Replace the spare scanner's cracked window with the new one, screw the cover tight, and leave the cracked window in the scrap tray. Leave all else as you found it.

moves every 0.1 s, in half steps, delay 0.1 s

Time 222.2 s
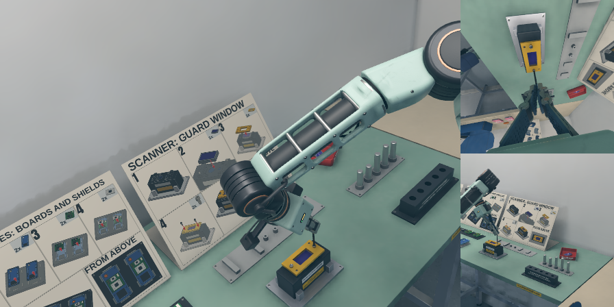C535 R520658397538581544425500566004e573567382

hold
R498502499500508500500
R497502501500518500500
R497504501497526501500
R498504504499534502500
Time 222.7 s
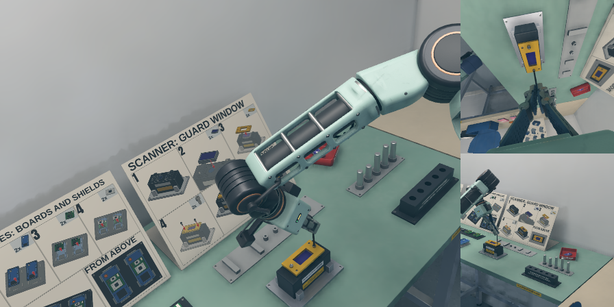C535 R519658397543581540431500572004e571568382

R499504502499536502500
R499504502499536502500e476502491
R498504504499538502500
R498504504500538500500
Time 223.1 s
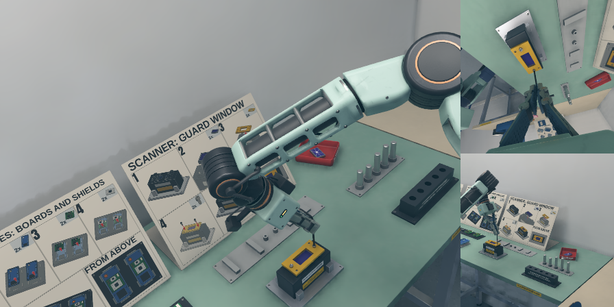C535 R519658398551581527453500588004e566570382

R499504502500536500500e482512501
R499504502499538502500e482500492
R499504502499538502500
R499504502499538502500
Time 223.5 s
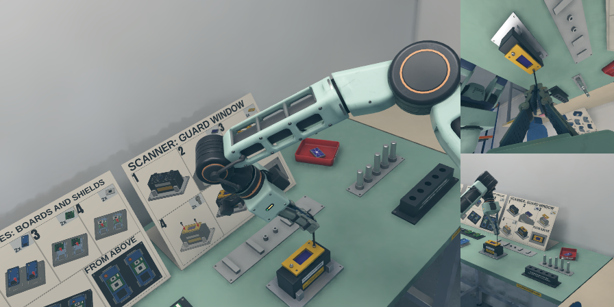C535 R519658399557581512479500598003e562572381

R499504502499538502500
R499504502498540504500
R499504502498540504500
R499504502498540504500
